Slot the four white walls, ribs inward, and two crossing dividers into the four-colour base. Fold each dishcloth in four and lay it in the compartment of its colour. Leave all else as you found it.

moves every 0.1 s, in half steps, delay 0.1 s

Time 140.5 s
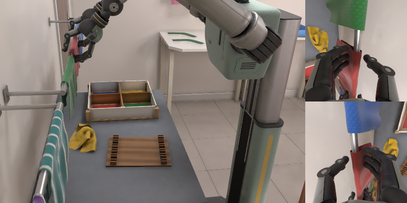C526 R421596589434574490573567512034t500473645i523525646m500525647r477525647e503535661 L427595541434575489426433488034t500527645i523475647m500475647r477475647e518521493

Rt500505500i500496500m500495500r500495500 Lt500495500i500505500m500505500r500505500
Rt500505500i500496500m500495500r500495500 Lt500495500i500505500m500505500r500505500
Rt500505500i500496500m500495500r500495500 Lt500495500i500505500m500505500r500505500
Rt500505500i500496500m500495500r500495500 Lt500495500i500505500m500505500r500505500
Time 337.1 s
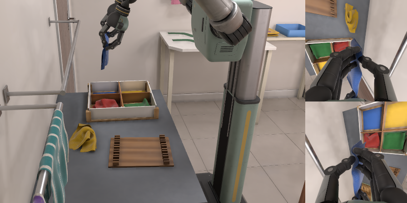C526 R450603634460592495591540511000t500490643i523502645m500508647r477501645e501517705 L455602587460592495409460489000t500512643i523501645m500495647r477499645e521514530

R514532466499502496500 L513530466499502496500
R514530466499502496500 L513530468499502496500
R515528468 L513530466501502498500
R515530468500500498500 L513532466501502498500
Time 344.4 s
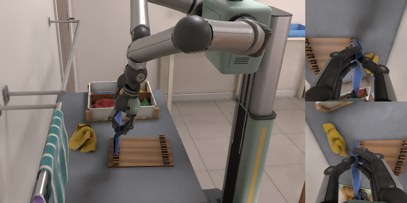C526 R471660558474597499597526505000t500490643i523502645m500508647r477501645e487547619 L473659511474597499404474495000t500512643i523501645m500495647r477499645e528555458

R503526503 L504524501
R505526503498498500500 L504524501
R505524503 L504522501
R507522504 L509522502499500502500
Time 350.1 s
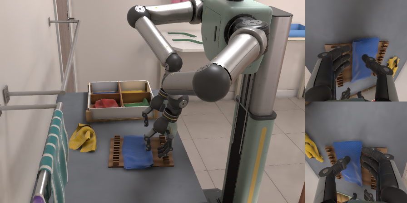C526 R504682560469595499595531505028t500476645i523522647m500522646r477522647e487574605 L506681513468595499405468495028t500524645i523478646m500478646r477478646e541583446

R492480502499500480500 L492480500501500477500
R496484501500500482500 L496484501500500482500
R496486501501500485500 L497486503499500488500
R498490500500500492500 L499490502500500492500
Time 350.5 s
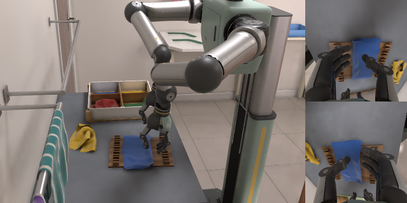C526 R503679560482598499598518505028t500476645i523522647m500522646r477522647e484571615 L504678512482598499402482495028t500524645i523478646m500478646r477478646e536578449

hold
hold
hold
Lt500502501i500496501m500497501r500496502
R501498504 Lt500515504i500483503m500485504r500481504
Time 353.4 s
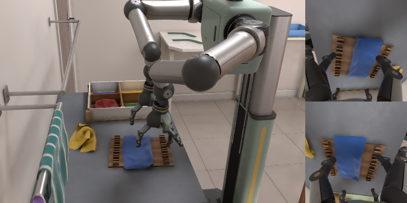C526 R498678557491599496597510522102t500438645i523601631m500558646r477601630e483570621 L505677515488599501403488477103t500561645i523397629m500441647r477398629e534577451

R468496485498466492500t500507500m500488500 L509496519507466496500t500494500m500511500
R470496487498466492500t500508500m500489500 L510496518507468496500t500493499m500511499
R472496484496464493500t500508500m500488500 L510496516507466496500t500492499m500511499
R470496485496464493500t500508500m500488500 L510496518507466496500t500491500m500511500
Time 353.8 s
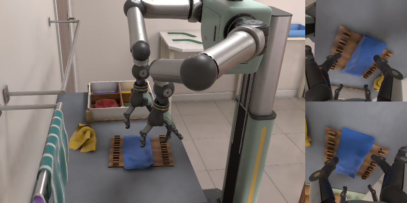C526 R490677553500600493587504550080t500446645i523601631m500544647r477601630e482568622 L507676519490599504414493450081t500554645i523397629m500456647r477398629e533578451

R470498485496464493500t500509500m500488500e504490483 L509496519508466498500t500491500m500511500
R474498486497466495500t500509500m500495500 L507498519506466499500t500491500m500510500
R480500484499466494500t500509500m500495500 L502500518504466499500t500491500m500505500
R486502483499466494500t500509500 L497502521504466501500t500491500m500504500
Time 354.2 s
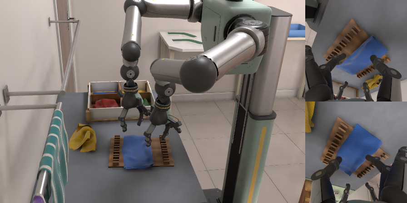C526 R483677549507599492570501571058t500455645i523601631m500531647r477601630e483566619 L508676522490599507430498429058t500545645i523397629m500468646r477398629e533579452

R490504482499466496500t500510500 L492504520503466503500t500490500m500502500
R491506481497466497500t500510500 L491506521501466504500t500497500m500501500
R493506481497464497500t500503499i500501499m500494499r500501499 L489506523501466506500t500497499i500502502m500507499r500502502e475506524
R496506482499464496500t500501499m500499500 L489506523501466506500t500499500i500499500m500501500r500499500
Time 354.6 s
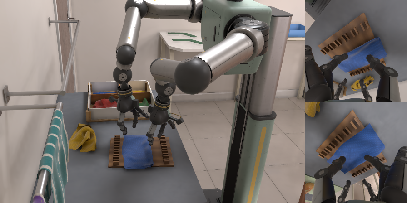C526 R481678545513599494552499585047t500464646i523601631m500529647r477601630e485566612 L507677526488599507448499415046t500536645i523397629m500472646r477398629e529582455

R496506482499466496500t500503500 L489506523501466504500t500495500m500499500
R496506482499466496500i500503498r500502498 L489506521501466504500
R495506481499466496500e515520457 L489506523501464504500t500499500m500501500
R495506481498466499500t500502500i500502498m500501500e518524463 L489508523499464506500t500497499i500501501m500506499r500501501e468504537
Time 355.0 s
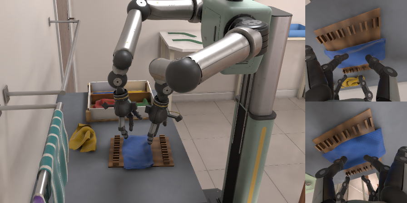C526 R479680541518598497527498596041t500468645i523600631m500527647r477601631e488567603 L504679530483598504472499404042t500533645i523397629m500473646r477398629e523583461

R496510482497466497500r500503497e519528458 L489508523499466506500t500499500i500500499m500501500r500499499e464492539
R496510484499466496500e524532453 L489508523501466504500t500498500m500498500e468492540
R497516486500472498500e525536457 L492516518500472502500i500498498m500496501e477506532
R500524492500482500500e519540469 L494526510500484502500i500498498r500498498e490516519
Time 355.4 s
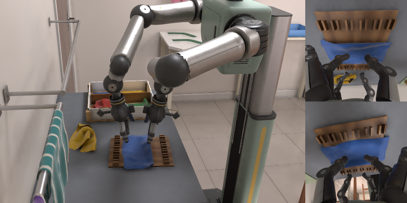C526 R478682536522598501501499600040t500470645i523603629m500528647r477601631e492572594 L501681535479598499499499400037t500531645i523399631m500476646r477399630e516583469

R503532497500492500500e516544480 L497532505500492502500
R504534499e516542488 L501532504i500496496
R503532503e512540489 L500530502i500497498
R503526503e512532491 L500526502
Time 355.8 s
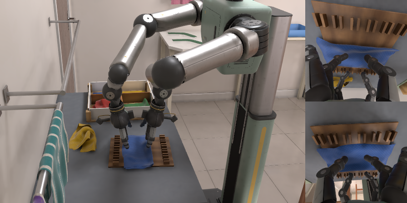C526 R478689534522597503489499599040t500470645i523603629m500528647r477601631e495581590 L499688536478597497511499401040t500530645i523401632m500472647r477399631e515587473

R503520503e510524491 L500520502i500496497
R505514503 L500514502i500498498
R503506503 L502508501
Li500499499
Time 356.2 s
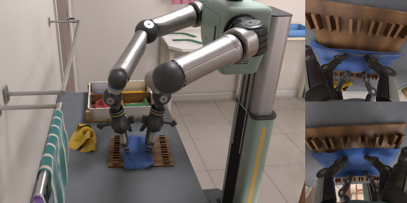C526 R478694534522597503489499599040t500470645i523603629m500528647r477601631e497586589 L499693536478597497511499401040t500530645i523398629m500472647r477399631e515591473

R503498503
hold
hold
R503500503
R503502503 L500500502
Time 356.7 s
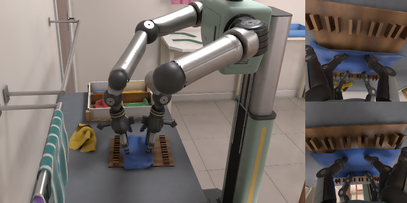C526 R478694534522597503489499599040t500470645i523603629m500528647r477601631e497586589 L499693536478597497511500401040t500530645i523398630m500472647r477399631e516591473

R503504503 L500502502
R505504503 L500504502
R505504503
L500502502
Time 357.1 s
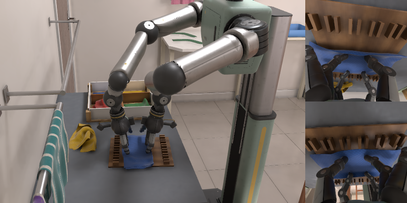C526 R478695534522597503489499599040t500470645i523603629m500528647r477601631e497587588 L498694536478597497510500401039t500530645i523398630m500473647r477399631e516591473

hold
L500502502
Lm500498500
R503504503
L500502500
Rt500499500
Lm500498501
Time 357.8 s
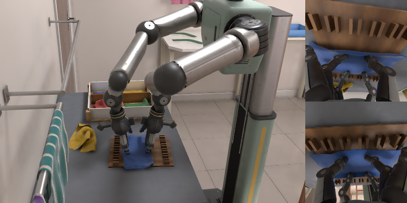C526 R478695534522597503489499599040t500471645i523603629m500528646r477601631e497587588 L498694537478597498510500401039t500530645i523398630m500473646r477399631e516591473

Lm500497501
hold
Lm500497502
hold
Rt500499501 L502504501
R505502503498500500500 L502504501500500500500
hold
R503504503 Lm500496501
hold
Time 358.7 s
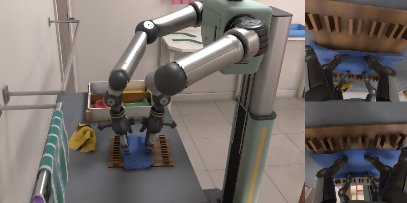C526 R478695534522598502490500599040t500470645i523603629m500528646r477601631e496587589 L498694537478597498510500401039t500530645i523398630m500473646r477399631e516591472

hold
Lm500495502
hold
Rm500500501
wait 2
L502500501500500500500m500494501
Rt500498500 L504500501
L506498501m500495501
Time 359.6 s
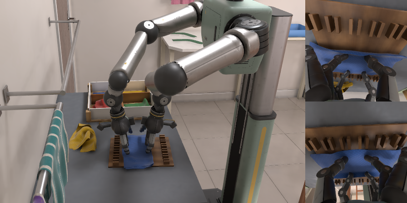C526 R478695534522598502490500599040t500471645i523603629m500528647r477601631e497587589 L498694537477597498510501401040t500530645i523398630m500472647r477399631e516591472

L509496502
L511496502
L511498502500502500500m500499500
L511500502m500501500
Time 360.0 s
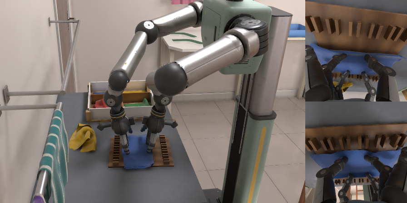C526 R478695534522598502490500599040t500470645i523603629m500528647r477601631e497587589 L500693536477597498510501401044t500530645i523398630m500468648r477399631e517591471

L509500502500500500500
Lm500502499
Lm500503499
Rt500499501
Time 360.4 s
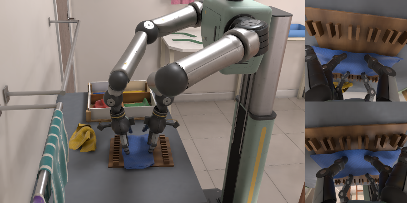C526 R478695534522598502490500599040t500470645i523603629m500528647r477601631e497587589 L501694536477597499510501401042t500530645i523398630m500470647r477399631e517592471

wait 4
L500500502
L500502502
Rt500499500m500501500 L500504502
L500504502
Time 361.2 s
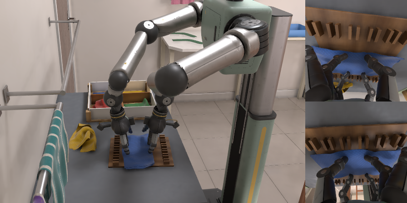C526 R478695534522598502490500599040t500470645i523603629m500528647r477601631e497587589 L501694537477597499510501400041t500530645i523398630m500471647r477399631e517592471

L500506502
hold
L500504500m500501500
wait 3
L500502502
hold
hold
Rt500500501m500500501r500502498 Li500499499m500501500r500498498
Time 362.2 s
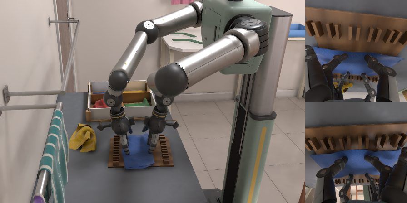C526 R478695534522598502490500599040t500470645i523603629m500528646r477601631e497587589 L501694537477597499510501400040t500530645i523398630m500472646r477399631e517592471

Rt500504500m500496500 Lt500496500m500504500
Rt500505500m500495500 Lm500505500
Rt500506500 L502504500t500496500
Rt500506500m500495500 Lt500496500m500505500
Rt500505500m500495500 Lt500496500
Rt500506500 Lt500496500m500505500
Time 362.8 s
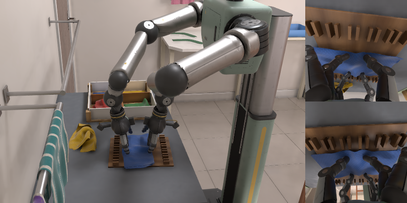C526 R478695534522598502490500599032t500475645i523603629m500524646r477600632e497587589 L501694536477597499510501400033t500527645i523399631m500476646r477399631e517592471

R503506505t500506500m500496500 Lt500496500m500504500
Rm500496500 Lt500496500m500504500
R503504505t500505500m500496501 Lt500496500m500504500
Rt500505500m500496501 Lt500496500m500504500
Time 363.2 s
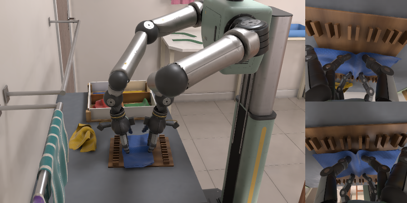C526 R478695534522598502490501599023t500479645i523603629m500520646r477600632e497587589 L501694536477597498510501400025t500524644i523399631m500481646r477399631e517592471

Rt500505500m500495500 Lt500496500m500504500
Rt500505500m500494500 Lm500504500
Rt500505500m500495500 Lt500496500m500504500
Rt500505500m500495500 Lm500504500
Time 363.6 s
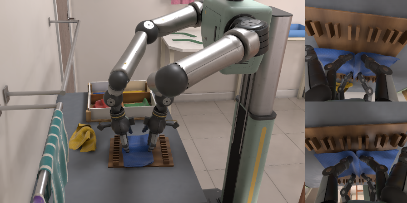C526 R478695534522598502490500599013t500484645i523603629m500515647r477600632e497587589 L501694536477597499510501400018t500520644i523399631m500484646r477399631e517592471

Rt500505500m500495500 Lt500496500m500504500
R503504505t500505500m500495500 Lm500504500
Rt500501500m500494500 Lt500497500m500504500
Rt500501499m500498499 Lt500497500m500504500
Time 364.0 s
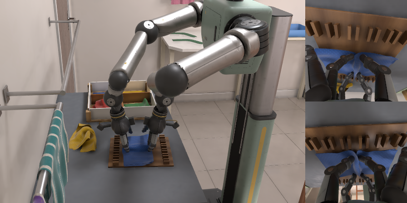C526 R478695534522598502490500599006t500488645i523603629m500512647r477600632e497587589 L501694536477597499510501400011t500517644i523399631m500488646r477399631e517592471

Rt500506498i500498502m500493497r500502498 L500504502t500496500m500504500
Rt500510497i500494505m500488495r500499500 Lm500504500
Rt500511496i500494505m500485494r500496503 Lt500496500m500504500
Ri500494505r500494504 L502504501t500496500m500502500
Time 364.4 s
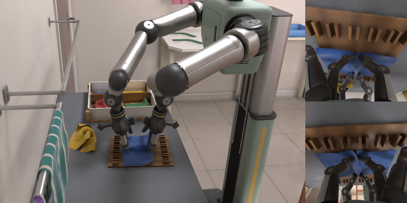C526 R478695534522598502490500599005t500488645i523602630m500510647r477598633e497587589 L501694537477597499510501400006t500515645i523399631m500491647r477399631e517592471

Rt500510496i500494505r500495503 Lt500495500m500499500
Ri500494505r500498502 Lt500495500
Ri500494505 Lt500494500
Ri500493505r500501499 L503504503t500494500m500501500
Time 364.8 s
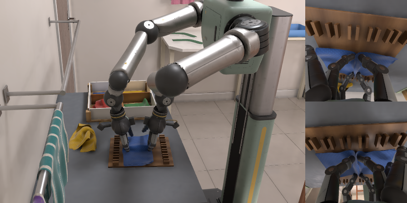C526 R479695534522598502490500599002t500489645i523597634m500509646r477588640e497587589 L501694536477597499510501400006t500514645i523399631m500490647r477399631e517592471

Ri500494504 Lt500493499r500498498
Rr500498501 L501504504t500493499
Ri500496503r500496502 Lt500493499
Ri500495503r500496502 Lt500496498m500506498
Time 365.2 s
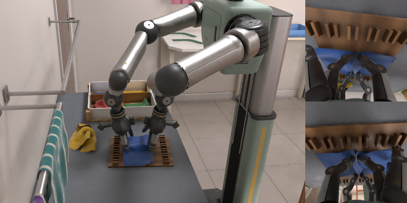C526 R479695534522598502490500599002t500489645i523590639m500509646r477589640e497587589 L501694536477597498510501400004t500511646i523399631m500489647r477399631e517592471

Ri500496502r500496502 L503504503t500493497i500501500m500511496r500500499
Ri500499500r500495502 Lt500490495i500504503m500516493r500503503
Ri500498501r500495502 L503502503i500507505r500506505
Ri500496502r500495502 Li500506504r500506505
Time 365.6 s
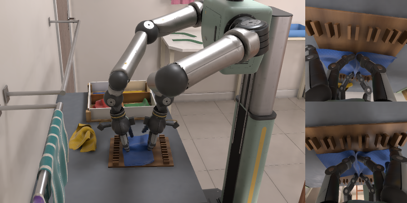C526 R479695534522598502490500599002t500489645i523586642m500509646r477584642e497587589 L501694536477597498510501400001t500509646i523401632m500491647r477401633e517592471

Ri500495502r500497502 L503504503i500503502r500506504
Li500501500r500505503
Ri500496502 Li500499499r500504503
Ri500497502r500499500 Lr500506504
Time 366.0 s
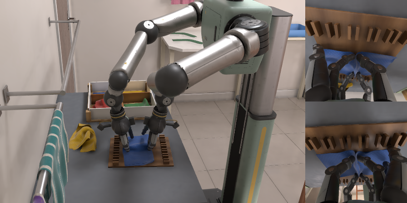C526 R479695534522598502490500599002t500489645i523581644m500509646r477579645e497587589 L501694536477597499510501400000t500509645i523413641m500491647r477410639e517592471

hold
Lr500501501
R501502506i500499500 Li500496497r500500499
R501498506 L502500501r500499499
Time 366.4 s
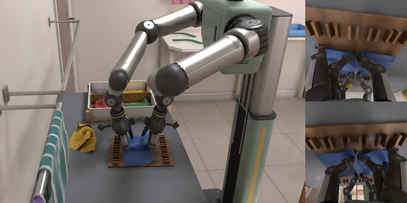C526 R479695534522598502490500599002t500489645i523580645m500509646r477577645e497587589 L501694536477597499510501400000t500509645i523416643m500491647r477414642e517592471

R501494504 L502494501
R501486504502500500500i500499500 L500486502502500500500r500504502
R503478503 L503480503t500493497m500510496
R504472501502500500500t500508497m500490496 L503472503t500495498i500494496m500507497r500503501
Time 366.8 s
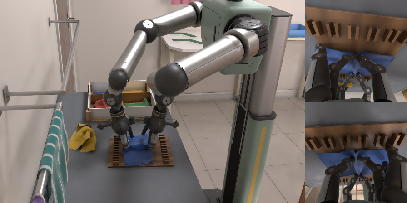C526 R478694534522597503490500599001t500489645i523578645m500508646r477578645e496586590 L501693536478597499510501401000t500509645i523416643m500491647r477414642e517591471

R503468503502500500500t500505498i500501500m500494498 L500468502502498500500i500492495
R503462503504500501500i500503499r500503499 L500462502i500491494r500497498
R501458504i500504498m500493497r500504498 L502458501502500500500i500492494r500496498
R503454503502500501500t500506498i500504498r500504498 L501454504r500496498
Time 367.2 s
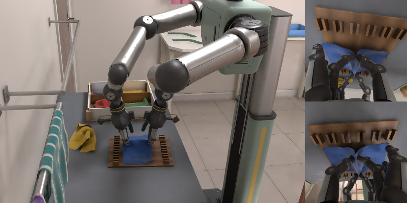C526 R478687535522597505490497599001t500489645i523579645m500508646r477578645e495581590 L501686536478597500511503401000t500509645i523412640m500491647r477417643e517588469

R504454507 L501456504i500495497r500497498
R504454507502500501500m500492497 L501456506502500501500e496456499
R502454508t500507497i500499500 L501456506e494446501
R503456505502500501500r500499500 L501454506e492450502
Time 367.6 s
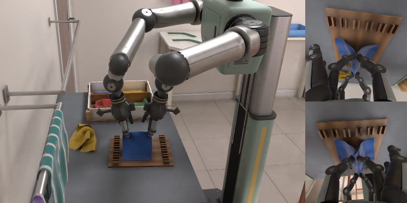C526 R478677535521598506490496599001t500489645i523582643m500508646r477582643e494574592 L501676537477597502510505401000t500509645i523408638m500491647r477413640e517580468

R504454507m500491496r500499501 L501454506500500500500i500501500r500499500e499462504
R502456510500500502500i500499501r500498501 L500456508
R499456513501498504500t500507497i500498501 L499456513502498501500i500502501e496446509
R496458517503498503500m500490496r500498501 L494458520i500504502e493444514
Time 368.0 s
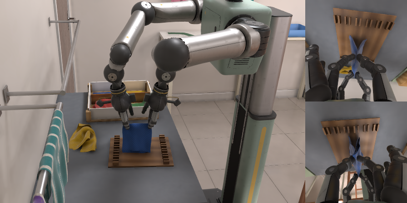C526 R478668536519598507490495599001t500490645i523581643m500508646r477581644e492567594 L501667538477597503510505401000t500509645i523408637m500491647r477412640e516571469

R495462522503498503500i500498501r500498501 L493462524502498501500e495464512
R494468526503498503500t500508497e499464513 L490468529502498501500
R491472531503496503500i500499501e500464510 L489472531502498501500
R488474536502496501500m500489495 L488476536502496501500
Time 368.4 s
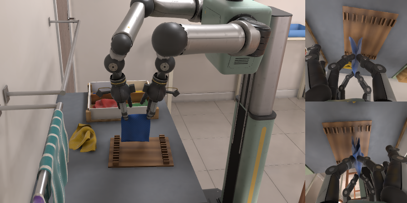C526 R477660540516598510489492599001t500490645i523579644m500508646r477579645e491559597 L499658543475597505512508401000t500509645i523412639m500491647r477412640e514561473

R486478538502496501500 L485480539503496503500
R486484538503496503500t500508496i500499500r500499500 L483484541503496503500e485480532
R485486539505496503500m500488495 L485486541503496503500e486470536
R486490538505496503500t500509496 L485490541503496503500e486476538
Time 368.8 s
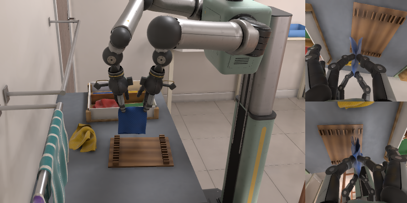C526 R473655548514598512486490598001t500490645i523578645m500508646r477578645e490554603 L495654550473596506514510402000t500509645i523412639m500491647r477412640e510557480

R486492538503496503500 L485492541502496501500e486490536
R485492539503496503500 L483492541502496501500e487498532
R485492539m500487494 L483492541505496503500e489502531
R486492538502496501500 L483492541505496503500
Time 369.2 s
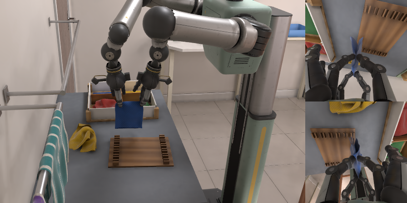C526 R470654555512598515483487598001t500490645i523577645m500508646r477577645e489551607 L492652558472596507517512402000t500509645i523412639m500491647r477412640e507554488

R485490539503496503500 L484492543503496503500
R485492539503496503500 L485494543503496503500
R486492538505496503500 L485492541503496503500
R486492536505496503500 L485492539503496503500
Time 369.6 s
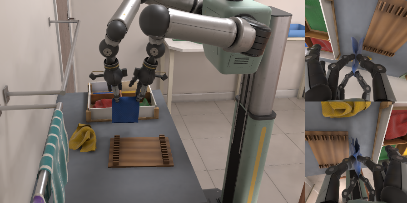C526 R466652563509598517481485597000t500490645i523577645m500508646r477577645e488549613 L487651567470595509520515403000t500509645i523412639m500491647r477412640e504554496

R486492536503496503500 L485492539503496503500
R486492536503496503500 L485494539502498501500
R485492539503496503500 L485494541504496501500
R486494536502496501500 L486492538505496503500e496498528
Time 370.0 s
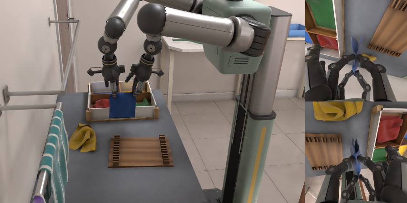C526 R461650572506598520478482596000t500490645i523577645m500508646r477577645e487546617 L483649576468594510522518404000t500509645i523412639m500491647r477412640e503554503

R487494532502496501500 L487492534503498503500
R491494525 L490494527502498501500
R494494520502498501500 L493494522502498501500
R495496514502498501500 L495496515
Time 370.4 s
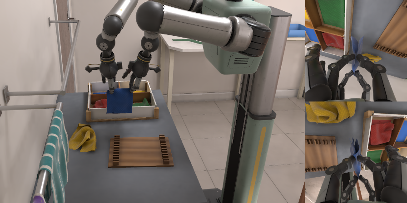C526 R458649579505598521476480595000t500490645i523577645m500508646r477577645e487545622 L479648584466594511525520405000t500509645i523412639m500491647r477412640e502554509

R498496509 L496498511500498502500
R499498506
hold
hold
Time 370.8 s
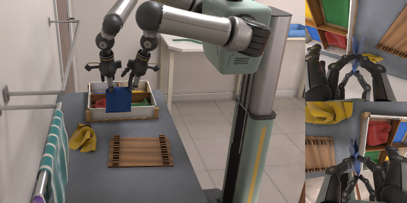C526 R457649581504597522475479595000t500490645i523577645m500508646r477577645e487544623 L478648587466593511526521406000t500509645i523412639m500491647r477412640e501554511

R504498499
hold
hold
R502498500
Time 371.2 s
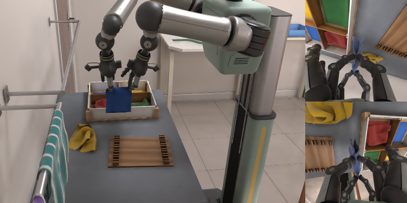C526 R457649581504597522475479595000t500490645i523577645m500508646r477577645e487544623 L478648586465593511526521406000t500509645i523412639m500491647r477412640e501554511

R503498497
R503498497 L503498497
hold
L502498500
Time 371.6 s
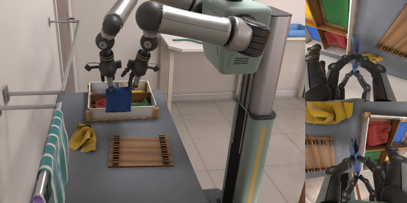C526 R457649581504597522475479595000t500490645i523577645m500508646r477577645e487544622 L478648586465593511526521406000t500509645i523412639m500491647r477412640e501554511

hold
hold
hold
hold
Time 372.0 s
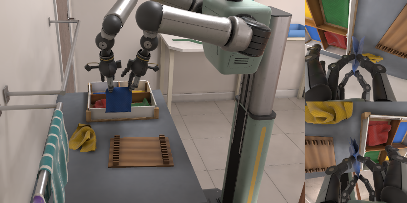C526 R457649581504597522475479595000t500490645i523577645m500508646r477577645e487544622 L478648586465593511526521406000t500509645i523412639m500491647r477412640e501554511

hold
hold
hold
hold
